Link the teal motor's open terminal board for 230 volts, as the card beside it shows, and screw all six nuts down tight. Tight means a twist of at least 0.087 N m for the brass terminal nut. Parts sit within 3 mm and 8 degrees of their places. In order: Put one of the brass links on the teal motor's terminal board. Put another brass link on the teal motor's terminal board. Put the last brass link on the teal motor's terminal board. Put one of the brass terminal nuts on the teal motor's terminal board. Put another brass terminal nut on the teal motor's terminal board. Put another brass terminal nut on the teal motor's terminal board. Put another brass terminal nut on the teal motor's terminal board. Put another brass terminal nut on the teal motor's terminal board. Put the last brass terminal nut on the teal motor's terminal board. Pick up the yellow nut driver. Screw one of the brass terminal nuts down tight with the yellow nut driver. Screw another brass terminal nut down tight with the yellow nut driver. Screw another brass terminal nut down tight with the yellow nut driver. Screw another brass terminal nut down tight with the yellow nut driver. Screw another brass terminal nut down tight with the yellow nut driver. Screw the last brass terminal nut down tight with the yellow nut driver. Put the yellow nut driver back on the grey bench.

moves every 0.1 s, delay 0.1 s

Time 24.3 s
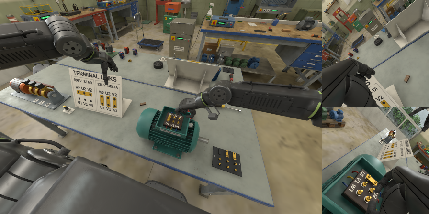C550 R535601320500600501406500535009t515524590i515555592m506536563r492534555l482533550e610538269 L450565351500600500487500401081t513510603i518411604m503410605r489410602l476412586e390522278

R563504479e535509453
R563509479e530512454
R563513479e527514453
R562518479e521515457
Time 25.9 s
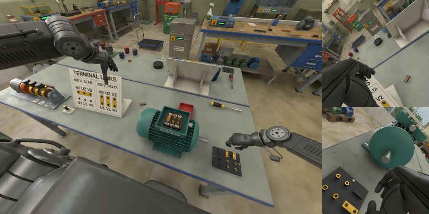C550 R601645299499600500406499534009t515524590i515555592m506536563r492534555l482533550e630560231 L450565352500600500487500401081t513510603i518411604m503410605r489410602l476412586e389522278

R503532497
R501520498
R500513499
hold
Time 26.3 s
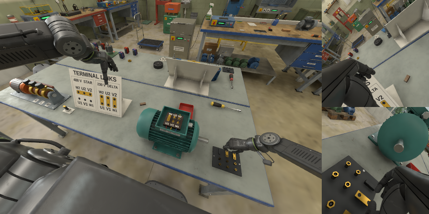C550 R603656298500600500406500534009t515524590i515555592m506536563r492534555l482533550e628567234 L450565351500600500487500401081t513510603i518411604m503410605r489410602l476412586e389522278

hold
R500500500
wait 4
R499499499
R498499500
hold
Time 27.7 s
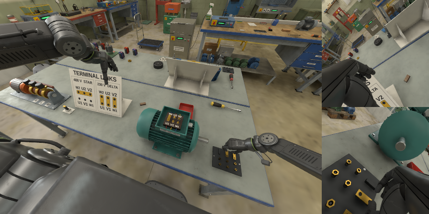C550 R602657298500600500406500534009t515524590i515555592m506536563r492534555l482533550e627568235 L450565351500600500487500401081t513510603i518411604m503410605r489410602l476412586e389522278

R498511495
R498512496
R499510497
R499507498
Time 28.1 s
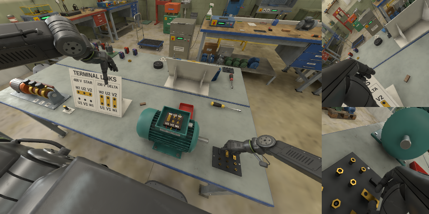C550 R602660297500600500406500534009t515524590i515555592m506536563r492534555l482533550e627570235 L450565351500600500487500401081t513510603i518411604m503410605r489410602l476412586e389522278

hold
R500502499
hold
hold
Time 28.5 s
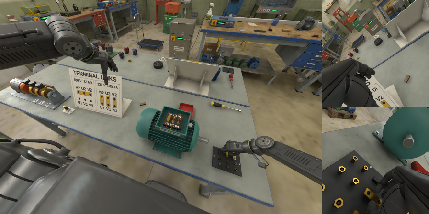C550 R602662297500600500406500534009t515524590i515555592m506536563r492534555l482533550e626571235 L450565351500600500487500401081t513510603i518411604m503410605r489410602l476412586e389522278

hold
Rt500503500i500497500
Rt500505500i501495500
hold
Ri501495500
Rt500497500i500499500
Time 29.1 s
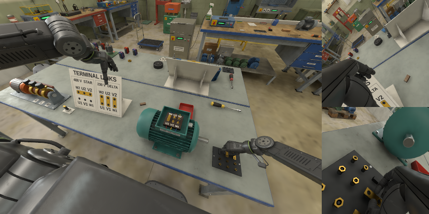C550 R602662297500600500406500534003t515528591i515551592m506536563r492534555l482533550e626571235 L450565351500600500487500401081t513510603i518411604m503410605r489410602l476412586e389522278

Rt500500498i500497498m500500499r500500499l501500499
Rt500502498i500497498m500500498r500500498l501500498
Rt501504498i501496498m500500497
Rm500500497r500500498l500500498
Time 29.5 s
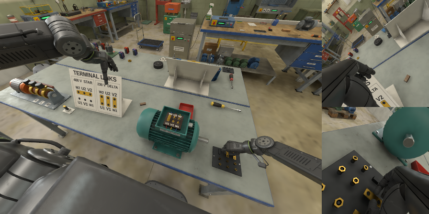C550 R602662297500600500406500534003t514526590i515549591m506536562r492534554l482533549e626571235 L450565352500600500487500401081t513510603i518411604m503410605r489410602l476412586e389522278

Rt501505499i501495498m500500497r500500498l500500498
Rt500506498i500494498m500500497r500500498
Ri501494497r500500498l500500498
R500499499t500507497i501493497m500500497r500500498
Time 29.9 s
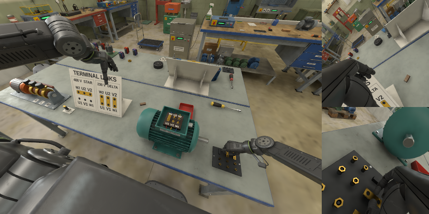C550 R602662297500600500406500534003t515527590i516549591m506536558r492534552l482533547e626571235 L450565351500600500487500401081t513510603i518411604m503410605r489410602l476412586e389522278

R500497499r500500498l500501498
R500494499m500500497r500500498
R500487499
R499482499m500501498r499501498l500501498
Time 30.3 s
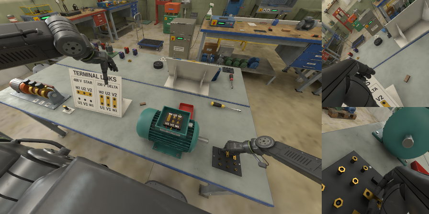C550 R602661297500600500406500534003t514527590i515549592m506536555r492534550l482534545e626570235 L450565351500600500487500401081t513510603i518411604m503410605r489410602l476412586e389522278

R499485499
hold
R500497499
Rr500501499
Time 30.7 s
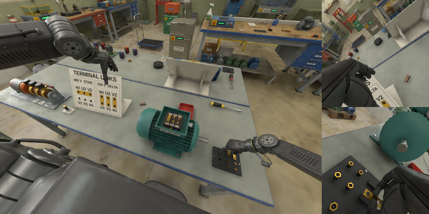C550 R602657297500600500406500534004t514527590i515549592m506537553r491535548l482535543e627568234 L450565351500600500487500401081t513510603i518411604m503410605r489410602l476412586e389522278

hold
R500498499
R500492499
R499484499e503489498
R497470500e505483496
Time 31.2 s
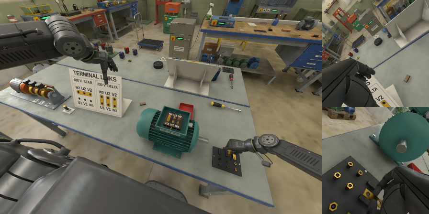C550 R602656297500600500406500534004t514527590i515549592m506537553r491536547l482535543e628567233 L450565351500600500487500401081t513510603i518411604m503410605r489410602l476412586e389522278

R494458501e507476491
R488447503
R481442505
R474440508
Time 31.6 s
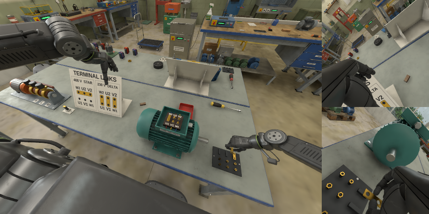C550 R600644298500600500406500534004t514527590i515549592m506537553r491536547l482535543e630560230 L450565351500600500487500401081t513510603i518411604m503410605r489410602l476412586e389522278

R469442510
R462445512e500480508
R458450513500500501500e498480515
R452455515e496481522
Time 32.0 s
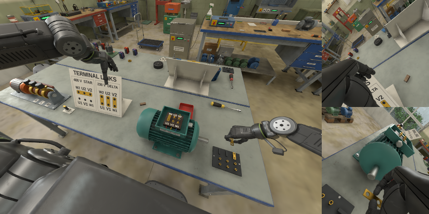C550 R592626301501600500406500534004t514527590i515549592m506537553r491536547l482535543e631553229 L450565352500600500487500401081t513510603i518411604m503410605r489410602l476412586e389522278

R449460516e493481527
R446464517
R444468517
R441473518
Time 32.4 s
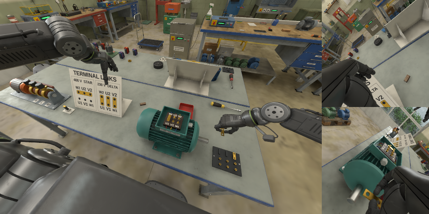C550 R576611306500600500406500534004t514527590i515549592m506537553r491536547l482535543e629546238 L450565352500600500487500401081t513510603i518411604m503410605r489410602l476412586e389522278

R439478519e479485544
R438484519e473486548
R437489519500501501500e468487549
R437496519e463489549
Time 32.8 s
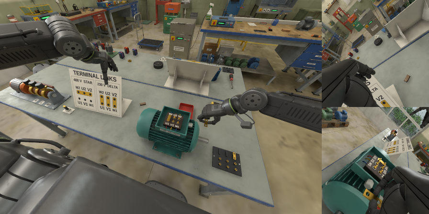C550 R555602313500600500406500534004t514527590i515549592m506537553r491536547l482535543e622541253 L450565351500600500487500401081t513510603i518411604m503410605r489410602l476412586e389522278

R438502519
R445509517
R453514514
R466516510
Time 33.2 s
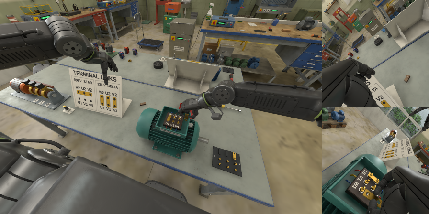C550 R534601320500600499406501535004t514527590i515549592m506537553r491536547l482535543e609538269 L450565351500600500487500401081t513510603i518411604m503410605r489410602l476412586e390522278

R478514506
R488511503
R494508502
R497505500
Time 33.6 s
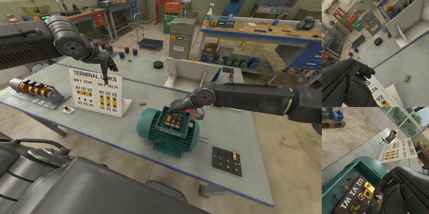C550 R522606324500600499406500535004t514527590i515549592m506537553r491536547l482535543e602540276 L450565351500600500487500401081t513510603i518411604m503410605r489410602l476412586e390522278

hold
hold
hold
hold
hold
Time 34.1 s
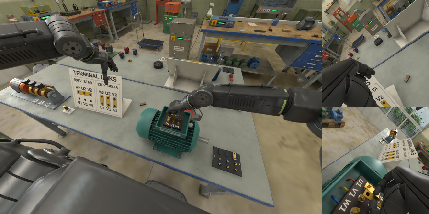C550 R521607324500600500406500535004t514527590i515549592m506537553r491536547l482535543e601541277 L450565351500600500487500401081t513510603i518411604m503410605r489410602l476412586e390522278

hold
R502500498
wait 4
R500501499500501500500
R500503499500502500500
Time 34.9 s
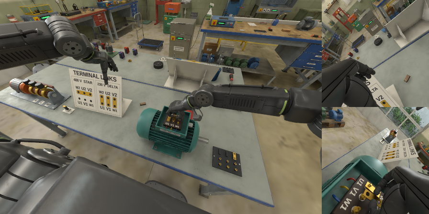C550 R521608324499600500406500535004t514527590i515549592m506537553r491536547l482535543e602541276 L450565351500600500487500401081t513510603i518411604m503410605r489410602l476412586e390522278

R500504499
R501503499
R501503499
R501503499e497498502
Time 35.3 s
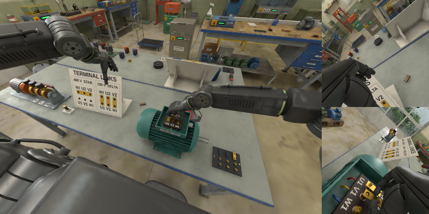C550 R521609324500600500407500536004t514527590i515549592m506537553r491536547l482535543e601541277 L450565351500600500487500401081t513510603i518411604m503410605r489410602l476412586e390522278

R500502498e497498502
Re497498502
hold
hold
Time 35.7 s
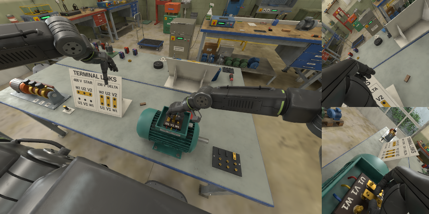C550 R521610324500600500407500536004t514527590i515549592m506537553r491536547l482535543e601541277 L450565351500600500487500401081t513510603i518411604m503410605r489410602l476412586e390522278

R501501499t502507498i502492496r500501500
R501503499
R501503499
R501503498
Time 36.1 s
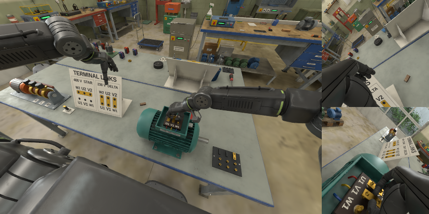C550 R521610324500600500407500536004t515526591i516548592m506537553r492536547l482535543e601541277 L450565351500600500487500401081t513510603i518411604m503410605r489410602l476412586e390522278

hold
hold
hold
Rt500504498i500496498
Rt500499500i500499500
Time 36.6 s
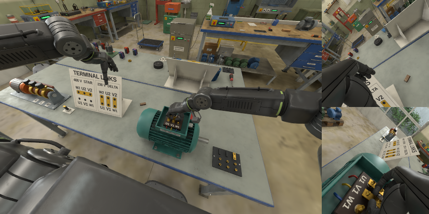C550 R521611324500600500407500536003t515526591i517548592m506537553r492536547l482535543e601542277 L450565351500600500487500401081t513510603i518411604m503410605r489410602l476412586e390522278

Ri500501500
Rt500498500i500502500
Rt500497500i500503500
Rt500496500i500506500m500500502r500500501l500500501
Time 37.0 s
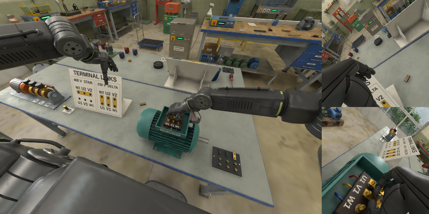C550 R522611324500600500407500536005t515525591i516549592m506537553r492536547l482535543e601542277 L450565351500600500487500401081t513510603i518411604m503410605r489410602l476412586e390522278

Rt500499500i499505500m500500505r500500503l501498502
Rm500498506r500499503l500498504
Rm500500505l500499503
Ri499502500m500500503r500500502l500500502
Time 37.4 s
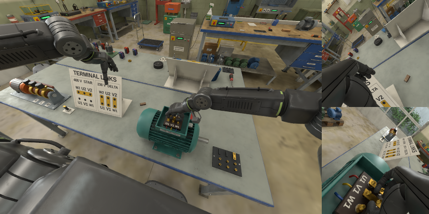C550 R521611324500600500407500536009t515524591i516554592m506536558r492536550l482533546e601542277 L450565351500600500487500401081t513510603i518411604m503410605r489410602l476412586e390522278

R500498499r500500502
R500496499i499502500l500500501
R500491499l500500501
R500486498m500500501r500500501l500500501
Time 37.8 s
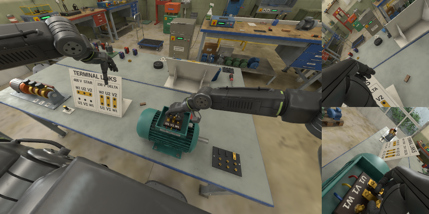C550 R521611324499600500407500536010t515524591i515556592m506537560r492535552l482533547e601542277 L450565351500600500487500401081t513510603i518411604m503410605r489410602l476412586e390522278

R507482496i500499500m500500502r500500502l501499502
R519481492t499500499
R534481488l500500501
R549483483r500499501l500500501e535495467
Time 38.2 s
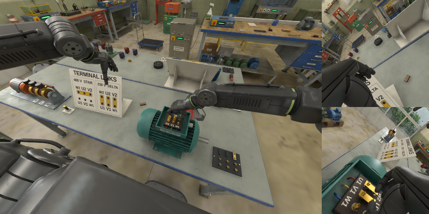C550 R525605323500600500407500536009t515524591i515555592m506537562r492535554l482532549e603539275 L450565351500600500487500401081t513510603i518411604m503410605r489410602l476412586e390522278

R559486480
R564490479
R565496478r500499501
R565501478e532512452
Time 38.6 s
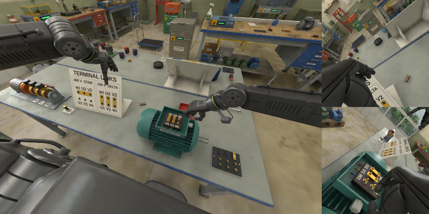C550 R544601317499600500407499536009t514524590i515555592m506537562r492535555l482532550e616539262 L450565351500600500487500401081t513510603i518411604m503410605r489410602l476412586e389522278

R565506478499499499500e528510451
R565511478e523511453
R564516478e519514455
R563520479e515516459
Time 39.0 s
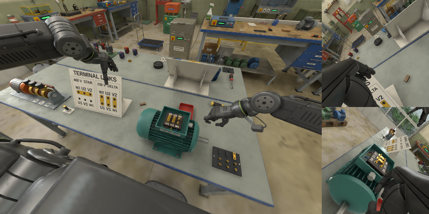C550 R566603310499600500407499536009t514524590i515555592m506537562r492534555l482532550e626542245 L450565351500600500487500401081t513510603i518411604m503410605r489410602l476412586e389522278

R561524479500499500500e511514462
R560529480
R556534481
R553540482
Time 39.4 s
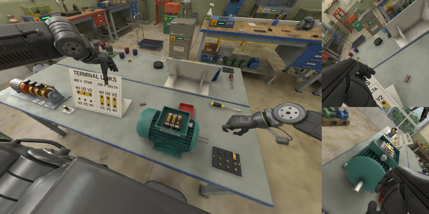C550 R586611303499600501406499535009t514524590i515555592m506537562r492534555l482532550e631548231 L450565352500600500487500401081t513510603i518411604m503410605r489410602l476412586e389522278

R548545483
R544549484499499499500
R538554486e498517503
R532558489e496520509
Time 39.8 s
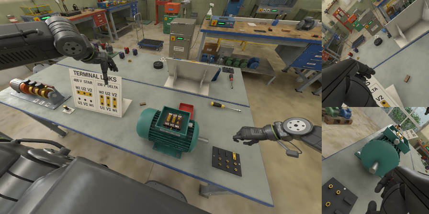C550 R603627298499600500406499534009t514524590i515555592m506537562r492534555l482532550e631553225 L450565352500600500487500401081t513510603i518411604m503410605r489410602l476412586e389522278

R524559491e495522514
R517558493e493525516
R511550496e493524516
R505538497
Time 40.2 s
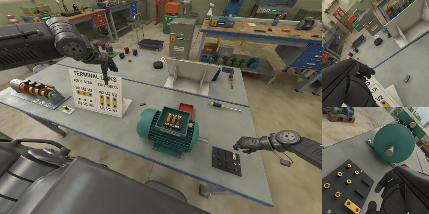C550 R611645295499600499406499534009t514524590i515555592m506537562r492534555l482532550e630561229 L450565352500600500487500401081t513510603i518411604m503410605r489410602l476412586e389522278

R502526498501499499500
R500517499
R500510499
hold
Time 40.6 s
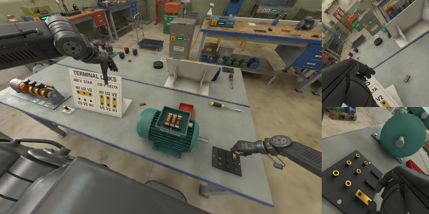C550 R612656295499600500406499533009t514524590i515555592m506537562r492534555l482532550e628567232 L450565351500600500487500401081t513510603i518411604m503410605r489410602l476412586e389522278

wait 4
R499499500
hold
hold
R497503498
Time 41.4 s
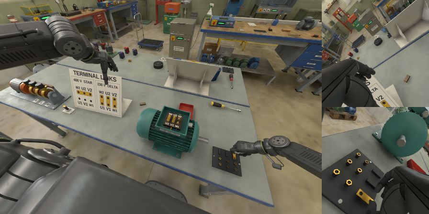C550 R612657295500600500406500533009t514524590i515555592m506537562r492534555l482532550e628567233 L450565351500600500487500401081t513510603i518411604m503410605r489410602l476412586e389522278

R496507497
R496511496
R497512497500501499500
R498510498
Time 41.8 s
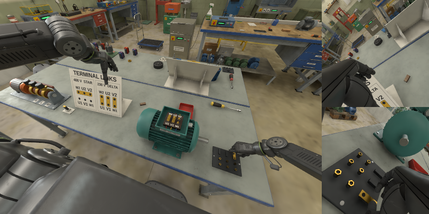C550 R611660294500600500406500533009t514524590i515555592m506537562r492534555l482532550e627568233 L450565351500600500487500401081t513510603i518411604m503410605r489410602l476412586e389522278

R499507499
hold
R500501499
hold
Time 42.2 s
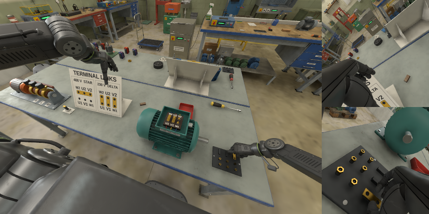C550 R611662294500600500406500534009t514524590i515555592m506537562r492534555l482532550e627570233 L450565351500600500487500401081t513510603i518411604m503410605r489410602l476412586e389522278

hold
Rt500505500i500495500
hold
Ri501495500
Ri501495500
Rt500497500i500499500
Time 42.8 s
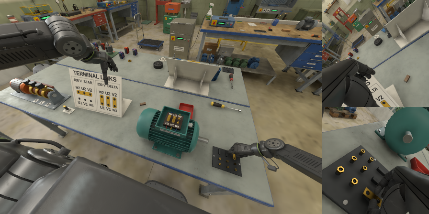C550 R611662294500600500406500534003t514528590i515551592m506537562r492534555l482532550e627570233 L450565351500600500487500401081t513510603i518411604m503410605r489410602l476412586e389522278

Rt500500499i500497498r500500499
Rt501504498i501496497m500500497r500500497l501501498
Rt501507497i501493496
Ri501493497
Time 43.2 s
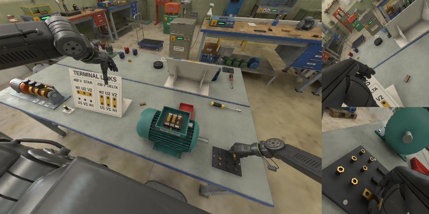C550 R611662294500600500406500534004t514526590i515549591m506537561r492534554l482533549e627570233 L450565352500600500487500401081t513510603i518411604m503410605r489410602l476412586e389522278

Rm500500497r500500498l500500498
Rr500500498
Rm500500497r500500498l500500498
Rm500500497r500500498l500500498
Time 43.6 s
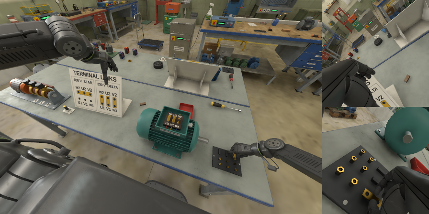C550 R611662294500600500406500534004t514526590i515549592m506537557r492534552l482533547e627570233 L450565352500600500487500401081t513510603i518411604m503410605r489410602l476412586e389522278

hold
Rm500500498r500500498l500501498
hold
R499499499
R499496499m500501499r500501499l500501499
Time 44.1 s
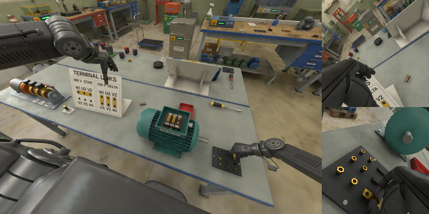C550 R611662294500600500406500534004t514526590i515549592m506537554r492534549l482534544e627570233 L450565352500600500487500401081t513510603i518411604m503410605r489410602l476412586e389522278

R500491499
R500484499
R500483499
R499488499r499501499
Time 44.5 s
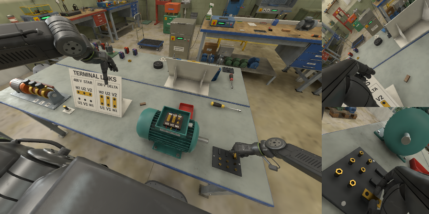C550 R611660294501600500406501534004t514526591i515548592m506538553r492535548l482535543e627569232 L450565351500600500487500401081t513510603i518411604m503410605r489410602l476412586e389522278

R500494499
hold
hold
hold
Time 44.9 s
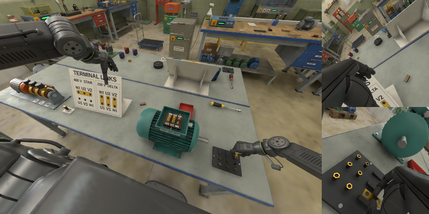C550 R611657294501600500406501534004t514526591i515548592m506538553r491535547l482535543e628567231 L450565352500600500487500401081t513510603i518411604m503410605r489410602l476412586e389522278

R499492499e501494501
R499483499e503489498
R497469500e506482492
R493457501e507478488
